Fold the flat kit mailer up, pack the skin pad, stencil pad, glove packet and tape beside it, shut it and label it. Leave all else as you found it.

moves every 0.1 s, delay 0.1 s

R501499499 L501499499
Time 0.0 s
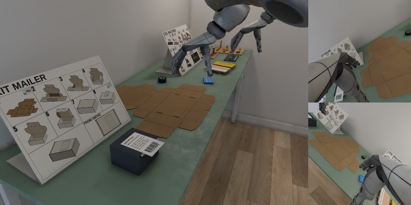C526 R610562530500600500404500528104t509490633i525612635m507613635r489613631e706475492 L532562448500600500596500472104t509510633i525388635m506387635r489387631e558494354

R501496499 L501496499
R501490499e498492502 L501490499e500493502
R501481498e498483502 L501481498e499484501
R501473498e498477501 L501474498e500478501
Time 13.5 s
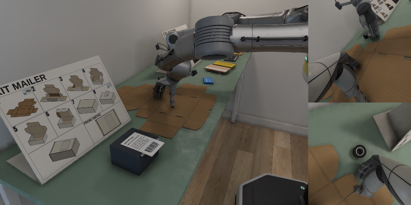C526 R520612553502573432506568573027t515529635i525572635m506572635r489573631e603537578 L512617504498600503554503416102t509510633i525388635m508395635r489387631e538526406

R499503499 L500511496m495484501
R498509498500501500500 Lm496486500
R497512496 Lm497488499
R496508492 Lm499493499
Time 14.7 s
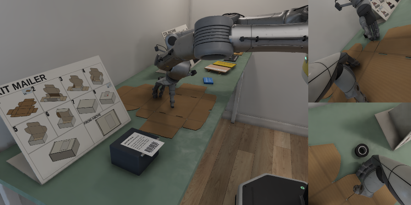C526 R519614552501573432507568573029t515529635i525572636m507574636r489573631e601538577 L511618504499600502555502416104t509511633i525388635m504381634r489387631e538526407

R500505495512500499500 Lm503509502
R497504491i500501500m500501500 Lm503510502
R497503491 Lt500498501m503511503
R498502494m500502500 Lt500497501m503513503
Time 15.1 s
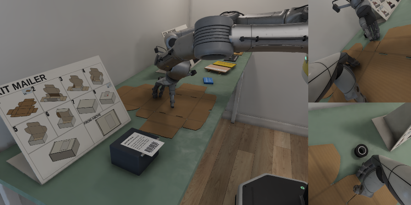C526 R519615551501581441508559581027t515529635i525571635m506571635r489573631e599535575 L511618504499600502555502417104t509512632i525388635m505381634r489387631e538525407

R499500496 Lt501496501m503514503
R500497496 Lt501495501m503515503
R499491495 Lm503516503
R498483494 Lt501493502m503517503
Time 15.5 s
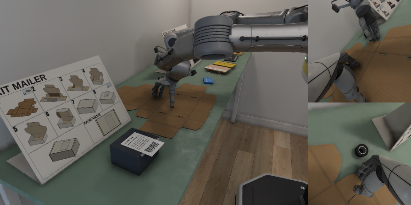C526 R519614550501581441508559581029t515529635i525574636m506573635r489573631e599535574 L511618504498600502555503417104t508512632i525388635m506382634r489387631e538525407

R496477491498501501500i500497499m500499500 Lt501492502m502518503
R494474487495506502500i500495499 Lt501491503m502519503
R493475484493511503500i500493499 Lt501490503m502519503
R492479481493515504500i501492499 Lm502519502
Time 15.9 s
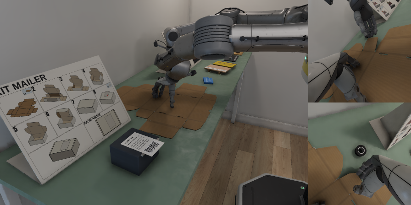C526 R518607548498579439510561579030t515529635i524577636m506572635r489573631e599531575 L511618504498600502555503417104t509512632i525388635m507383635r489387631e538525407

R490485476493517504500i501493499 Lt501491502m502520502
R488490472495518504500
R487495470496516503500 Lm501518502
R486498468497512502500i500503501 Lt501492502
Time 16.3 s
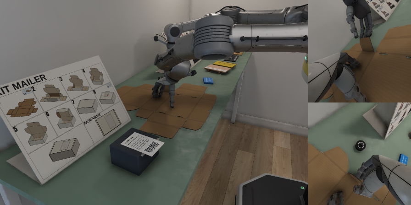C526 R512599538477574436526568569025t515529635i525567634m506572635r489573631e600529576 L511618503498600502555503416104t509511632i525388635m508386635r489387631e538525406

R485504467498507501500 Lt501493502m500518503
R485510468i500503500 Lt501494501m499518503
R487517472i500502500
R489524476i500502500 Lt501495501
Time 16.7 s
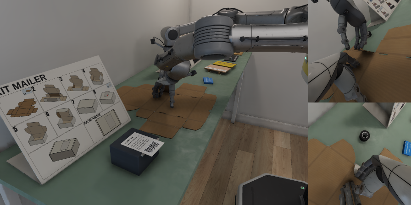C526 R506602526471572437531570565027t515529635i525571635m506572635r489573631e594531569 L511617504498600503554504416104t509511632i525388635m508388635r489387631e538525406

R493523483
R497515489 Lm499517502
Rt499493502
Rt498489502
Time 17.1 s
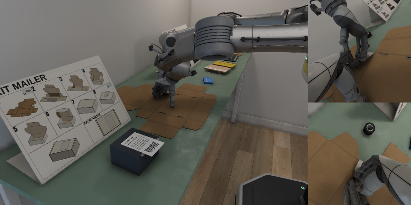C526 R504608521470571437531570565018t517538632i525571635m506572635r489573631e591536563 L511617503498600504555504416104t509511632i525388635m507388636r489387631e538526406

R498503495501500500500t498487503 Lm500516501
Rt497486503i499501501 Lm500515501
Rt497485503
R502496502t497484503
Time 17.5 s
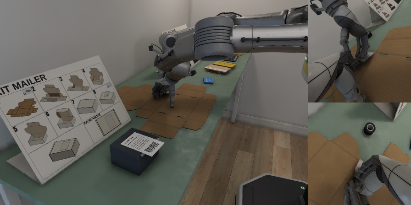C526 R504608521470572437531570565020t516536633i525572636m506572635r489573631e591536563 L511617503499600504555504417104t509511632i525388635m506390636r489387631e538526406

R508481515t497483502i500501500 Lm501513501
R515474530t497484502
R522479543t499493500 Lm501511502
R531483540501501499500t501506499
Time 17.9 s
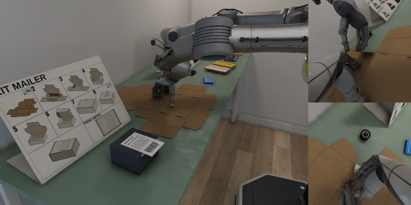C526 R508602529470572437530569565037t513519635i524573636m506572635r489573631e594532569 L510617503498600503555503416104t509511632i525388635m506390635r489387631e538526406

R542475523503504498500t502509499i501499500e529475534 Lm502510502
R551471502504510497500t501508499e529468529
R556476486504517497500 Lm502509502
R557490475502523497500 Lm502508502
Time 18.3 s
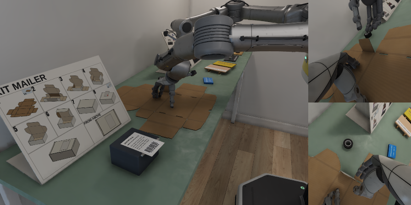C526 R525593537465575444538566564028t515528634i525572636m506572635r489573631e607522584 L510617503498600503555503416104t509511632i525388635m506390635r489387631e538525406

R555501466501528498500
R554509459500532498500
R553512456499534498500 Lm502507503
R551514454499533498500
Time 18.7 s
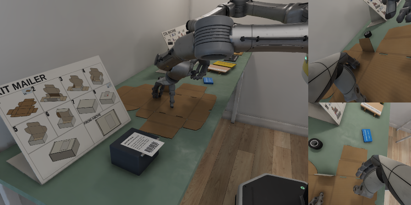C526 R547593524446576464562565544027t515529634i525572636m506572635r489573631e613516588 L510617503498600503555503416104t509511632i525388635m506390635r489387631e538525406

R547516452498532498500e477504481
R539518448497531498500 Lm503506502
R530520444496529498500
R522526449496524500500 Lm503505502
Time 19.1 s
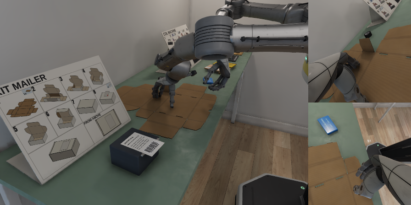C526 R563599508436576486574565515027t515529634i525572636m506572635r489573631e605518581 L511617503498600503555504416104t509510632i525388635m506390636r489387631e538525406

R513534466497515503500
R507532483498507504500 Lm502504501
R503518495 Lm502504501
Lm502503501
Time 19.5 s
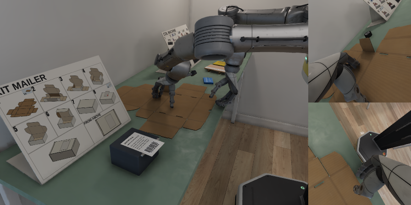C526 R569612493432573499573568494027t515529634i525572636m506572635r489573631e594528569 L510617503498600503555504417104t509510632i525388635m507389636r489387631e538525406

R500500501500500500500
R500500500
Lm502502502
hold
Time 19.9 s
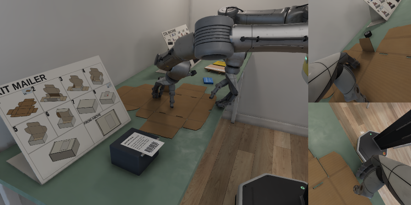C526 R569612493432573499573568493027t515529634i525572636m506572635r489573631e594529569 L510617503498600502555503417104t509510632i525388635m507389635r489387631e538525406

Lm502502502
hold
R499501502 Lm502501502
hold
Lm502501501
R500500501 Lm502500501
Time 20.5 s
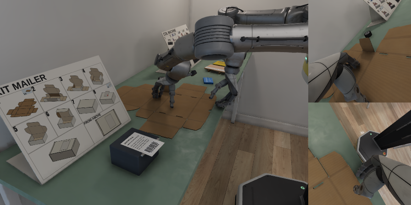C526 R569612493432573499573568494027t515529634i525572636m506572635r489573631e594529569 L510617503498600503555503417104t509510633i525388635m507389636r489387631e538525406

hold
hold
R501505500
R502509500 Lm502499501
R498508502
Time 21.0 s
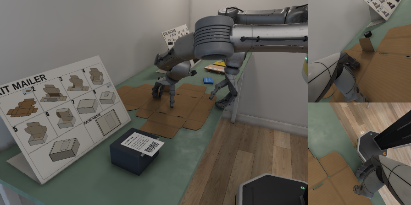C526 R569614493432573499573568494027t515529634i525572636m506572635r489573631e594530569 L511617503498600502555503417104t509509633i525388635m507389635r489387631e538525406

R493504504
R492503505m500503501 Lm502499501
R495502503m500505501
R496500502 Lm502499501
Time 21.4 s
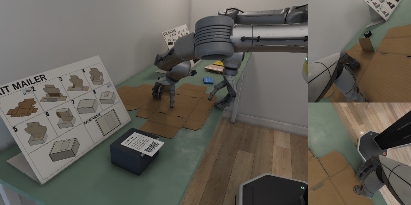C526 R568614494432573499573568493026t515529634i525573636m506569634r489573631e595531570 L511617503498600502555503416104t509509633i525388635m507388635r489387631e538525406

R497497502500499501500m501505501
R500496501i500498499m501505502
R504498499
R504502498500500495500i500496499m500499500
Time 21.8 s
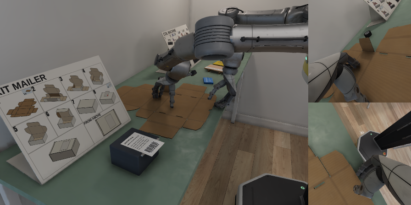C526 R568613494432573498573568494029t515529634i525574636m507575636r489573631e595530570 L511617503498600502555503417104t509509633i525388635m507388635r489387631e538525406

R500506499499500489500i500499500e498503497 Lm502498502
R494505502499500489500m500498499
R491503504i500501500
R493502503
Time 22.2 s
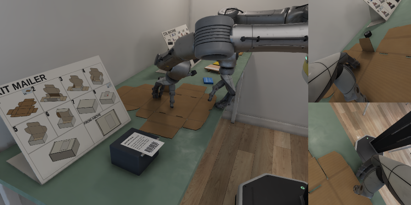C526 R567615494441581498581559493027t515529634i525572635m507571635r489573631e594531569 L511617503498600502555503417104t509509633i525388635m507388636r489387631e538525406

Rm499501500 Lm502497501
R498498502
R497494502m500501501 Lm502497500
R497488502
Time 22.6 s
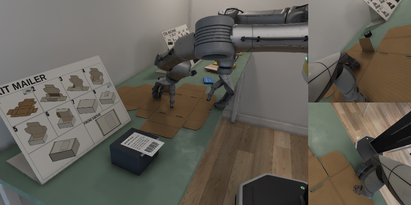C526 R566614494441581498581558493028t515529634i525574635m506572635r489573631e595531569 L511617503498600503555503417104t509509633i525388635m507388636r489387631e538525406

R496482503i500497500
R492477504501503503500i500495500
R489474506502506505500i500494499
R485474508503511506500i500490498
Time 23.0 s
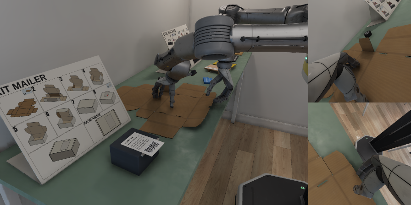C526 R564607495440580500580560491031t515529634i525580637m507572636r489573631e595527570 L511617503498600502555502417104t509508633i525388635m506387635r489387631e538525406

R481478509503515507500i500488497
R477484510504517506500i499486497
R473488512504518505500i499487497
R468493514504516504500i499489498
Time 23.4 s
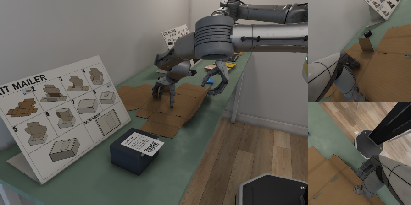C526 R558599499436575516572566478027t515529634i525573635m507571635r489573631e594520570 L511617503498600501555502417104t509507633i525388635m506386635r489387631e538525407

R466498515503513503500 Lm503499501
R466504516502508502500m500506502
R467510516501504502500i499497500m500508502 Lm503499501
R471516515i499499500m500509503 Lm503499501
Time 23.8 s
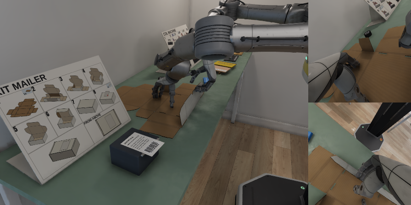C526 R545598505438573529566568469022t515529634i525567634m506567633r489573631e593519567 L511617503498600502555502417104t509507633i525388635m506386635r489387631e538525407

R474520513i500501500
R483515508i500502501m500499500 Lm503499501
R492508504i501505501 Lm503500501
Ri501505501
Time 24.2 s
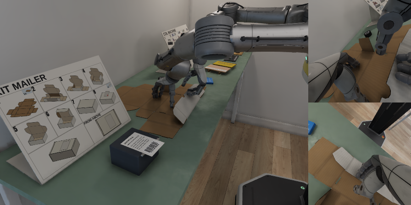C526 R537603509438573529566569469025t515529634i524567634m506574634r489573631e592524566 L511617503498600502555502417104t509507633i525388635m506386635r489387631e538525407

Ri501506501m500498501
R497503502i500507501 Lt500499500
R510495496i500508502m500498502e500492500 Le500509502
R526485488t500501500i500505501m500500501r500499500 Lm504501501
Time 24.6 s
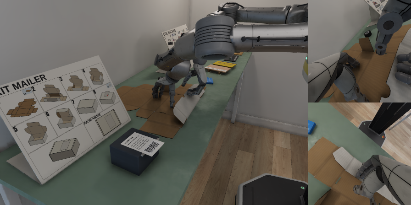C526 R537603509438573529566569469026t515529634i524569634m507573635r489573631e592524566 L511617503498600502555502417104t509507633i525388635m506386635r489387631e538525407

R541486483500499500500t501504500i500497500m500499500r500495500
R549493483500498499500t501507500i500490500m500496500r500492500
R552497498499489494500t501509500i500489500m500495500r500495500
R551495517497478489500t500507498i500497499m500497499r500496500 Lm503501502
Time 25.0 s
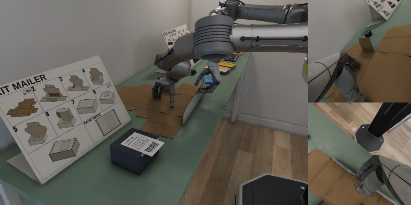C526 R554599503437573527567569471018t516534634i525567636m506569635r489567631e593519567 L510617503498600502556502417104t509508633i525388635m507387635r489387631e538525407

R543503532498471488500t501509498i500497498m500496499r500496500
R532516537501468491500t500499501i500498500m500498500r500498500
R521528537503467494500t500499502m500497501r500498500e526506526
R515533537504467497500m500496501e525508523 Lm503501501
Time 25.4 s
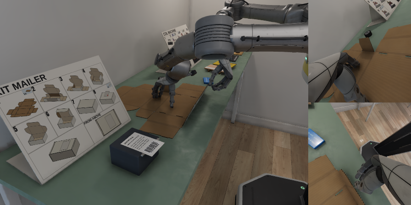C526 R569603514441581501581559502008t517540634i525562635m506565635r489563631e604520581 L510617503498600502555503417104t509508633i525388635m507387635r489387631e538525406

R504531535504474498500t501512496i499494498m500496499e520509518
R493526532503481498500t500501500i501500500m500498500
R480514526503483498500i501501501
R471504520502479498500
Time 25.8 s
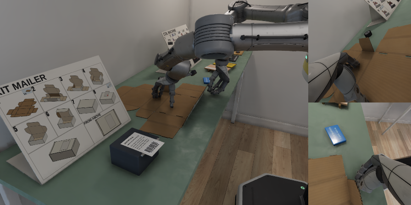C526 R570615527446583485577555533001t517544633i525560635m506561635r489562631e613523589 L510617503498600502555503417104t509508633i525388635m507387635r489387631e538525407

R465495512502473498500t499497501i500501500
R463492504502469498500t500497500
R464492496501467498500 Lm503501501
R466494489501466497500
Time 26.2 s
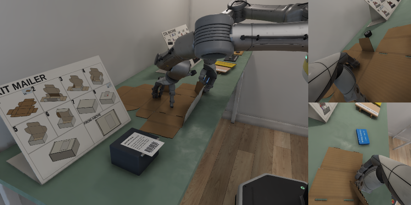C526 R556613531459585468560552561005t517541634i525561635m506561636r489562631e611522588 L510617503498600502555503417104t509508633i525388635m507387635r489387631e538525407

R471496482501466498500t499497501
R476498476501466498500
R483500473500466498500
R489502471500466498500
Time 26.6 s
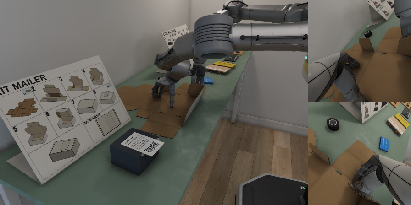C526 R546612522482587454526550583007t517539635i525562635m506561636r489562631e604522581 L510617503498600502555503417104t509508633i525388635m507387635r489387631e538525407

R496504471499466499500
R502505472499467499500
R504504482499477499500e492501491 Lm503502502e500510501
R502501492500490500500
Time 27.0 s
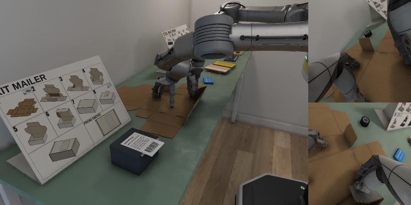C526 R546614511508586450487550586007t517539635i525562635m506561636r489562631e598524574 L510617503498600502555502417104t509508633i525388635m507387635r489387631e538525407

Rt500499500
hold
hold
R501482509500512501500
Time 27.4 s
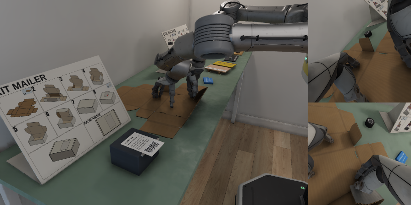C526 R546614510509587451484550585007t517539634i525562635m506561636r489562631e597523573 L510617503498600502555503417104t509508633i525388635m507387635r489387631e538525407

R502464517500523501500
R505451515500520501500t500500499
R510453505501509501500t500498500i500502500m500502500r500502500
R511464495505496503500t499495500i500505500m500506500r500505500
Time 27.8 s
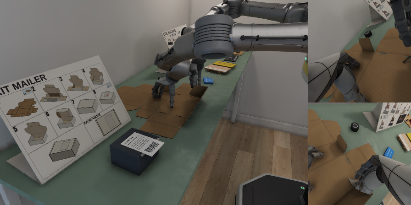C526 R547599515496587450502550587007t517539634i525562635m506561636r489562631e601516577 L510617503498600502555503417104t509508633i525388635m507387635r489387631e538525407

R511479490509485504500t499492500i500508500m500509500r500508500
R510491487512477506500t499492500i500508500m500508500r500508500
R508498486514473507500m500505500
R508501485515472508500
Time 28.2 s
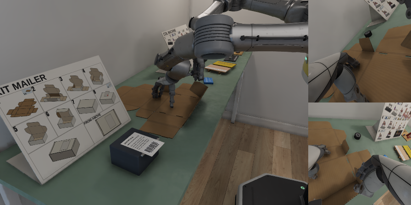C526 R551592511499592461479538590024t515530634i525570635m506571635r489571631e601506575 L510617503498600502555503417104t509508633i525388635m507387635r489387631e538525407

R509502485515472508500r500501500 Lm502502501
R509503485515472508500
R509503485515472508500e487487476
R510503485515472509500e487488474
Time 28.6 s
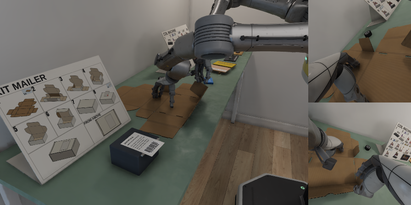C526 R555593506500598482441514579027t515529634i525572635m507572635r489573631e596501568 L510617503498600502555503417104t509508633i525388635m506387635r489387631e538525407

R510503485515472508500e488489476
R511504485515472508500
R510503486514474508500
R507502491508483505500
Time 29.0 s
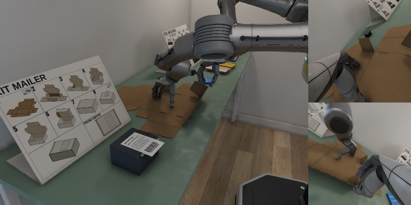C526 R559594501491600502414491550027t515529634i525572635m507572635r489573631e592496558 L510617503498600502555502417104t509508633i525388635m506387635r489387631e538525407

Lm503503502
hold
R500500501
hold
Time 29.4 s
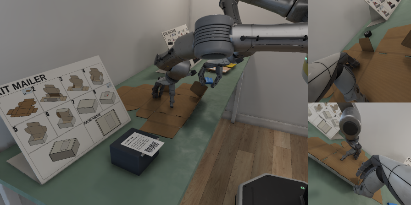C526 R560595499487599505410486540027t515529634i525572635m507572635r489573631e590495554 L510617503498600502555503417104t509508633i525388635m506387635r489387631e538525407

R499502501 L504505498498500498500t501493503i500502501m501504501r500502500
R497510502 L503487496498498498500t501490501i500506500m500507500r500506500
R496517503501500500500 L502469490498493497500t502488500i500509500m500511500r500509500
R496519502 L502458477497480495500t501495499i500509500m499511500r500510500
R496518502 L504461463496469493500i500509500m500510500r500510500
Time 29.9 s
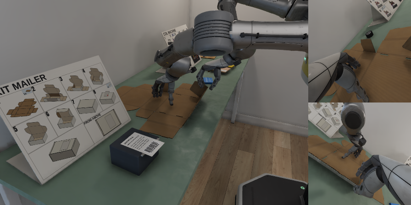C526 R558599500488599505410487541027t515529634i525572635m507572635r489573631e589498554 L510612501500600501559500419088t510499636i525395636m507394635r489393631e538520405

R496519502 L504465457495463492500t500500499i500510500m500510500r500510500e505463484
R496518503t500503500i500498500m500497500r500497500 L503468456495462492500t501494500i500510500m500510500r500510500
R498511502t501505500i500496500m500495500r500495500 L503469456495462492500t502491500i500510500m500510500r500510500
R502504502t501505500i500496500m500495500r500495500 L505471457495462492500t502490500i500510500m500510500r500511500
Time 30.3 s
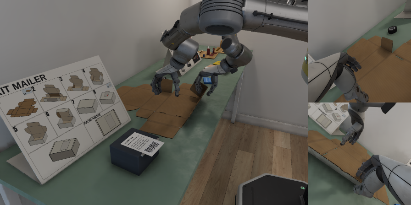C526 R556606501488599506410486540026t515529634i525571635m506572635r489572631e587504553 L512598485511599499589490456072t511495634i525408636m507407635r489407631e540505397

R507499504500498501500t501504500i500496500m500494500r500495500 L511477461497462492500t502491500i500511500m500511500r500511500
R511499507500496500500t501504500i500496500m500495500r500495500 L518486466501462493500t502490500i500511500m500511500r500511500
R513499509500494500500t501504500i500496500m500494500r500495500 L523495473505462495500t502490500i500511500m500511500r500510500e504492488
R513499509500494500500t501504500i500495500m500494500r500494500 L527501478508462496500t502490500i500510500m500510500r500510500
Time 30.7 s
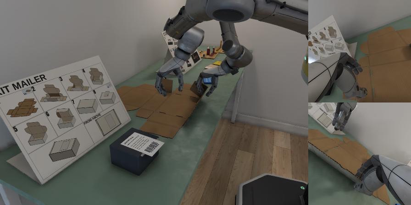C526 R558607502487599506409486538014t516536634i525566635m506564636r489565632e588504555 L516589470521598506598479507045t513483634i525422636m507421636r489421631e542497390

R513500509500494500500t501504500i500495500m500500499r500494500 L531505481509463497500t502490500i500510500m500510500r500510500
R511500508500495500500t501504500i500495500r500494500 L533506481509463497500t502490500i500506500m500507500r500511500
R507500505t501504500i500495500 L534507481509462497500t502489500i500506500m500506500r500505500
Rt500502499i499498499m500499500 L535508481510462496500t501494500i500502500m500501500r500504500
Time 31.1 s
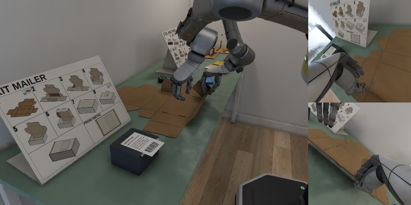C526 R562607506487599505406486530005t517540634i525561636m507562635r489558632e591503560 L527591462515594529581471552020t515470634i525434636m507434636r489434632e544496384

R502500500t501511496i498494497m500495499 L535508482510462496500t501491497i499509497m500505498e500508490
Rt502520492i497489495m500493498 L535508482510462496500t500499500i500502500m500502500e500508491
Rt502523490i497486494m500494497 L535508483509463497500t500498501m500502500e499509492
Rt502521491r500496498 L536508484510463497500t500496499i500501499m500501499e499511492
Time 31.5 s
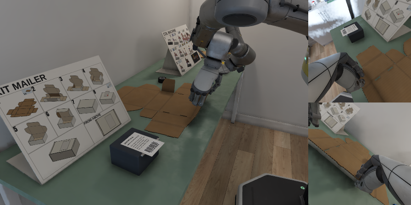C526 R563607506487599504406486530000t517543633i525560635m507559634r489556632e591503560 L540594456499588547543458580005t517461633i524441634m507439635r489438632e544499379

Rt502520491i498485494m499494497r500494497 L535507484510462497500t500501500i500500499m500501500e499512493
Rt501520491m499494498r500495498 L536508484510462496500t499500500i500500501m500499500e499514493
Rt501521491i498486494 L535508485510463496500t500493499i500503500m500501500
Rt501521491m500496498 L532507487509467497500t501484495i499509497m500504498
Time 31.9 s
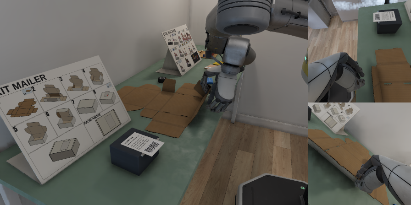C526 R563607506487599504406486530000t517543633i524559635m506558634r489555631e591503560 L553597449475581553496445583005t517461634i525439635m507439635r489438632e544504376

Rt501521491 L519503492505480498500t500502501i500498500m500500501
Rt501521491 L508501497m500498501
Rt501521491
R501500500t501521491
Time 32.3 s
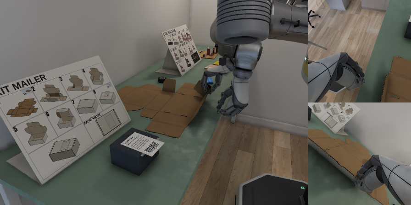C526 R563607506487599505406486530000t517543633i524559635m506558634r489555631e591503560 L561599445461578549470439573002t517458634i525440635m507440635r489438632e543508375

Rt501521491
Rt501521491
Rt500521491 L502498501
Rt500521491
Rt500521491
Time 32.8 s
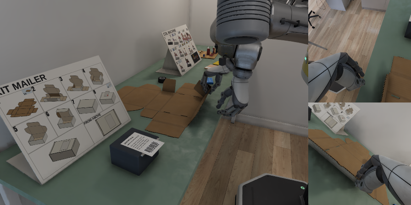C526 R563607506487599505406486530000t517543633i524559635m506558634r489555631e591503560 L561599446461578549470439573005t517460634i525439635m507439635r489438632e543508375

Rt500521491i499487495
Rt500521491
Rt500521491
R502500503500498500500t500521491i497488495
R505500507500496500500t500521491
R507500511500494500500t500521491
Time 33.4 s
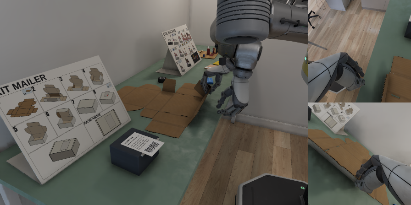C526 R563607506487599505406486530000t517543633i526559635m506558634r489555631e592503561 L561599446461578549470439573005t517460634i525439635m507439635r489438632e543508375

R507500512500493500500t499521491
R505501509500495499500t499521491i498487494
Rt499521491
Rt499521492r500498499
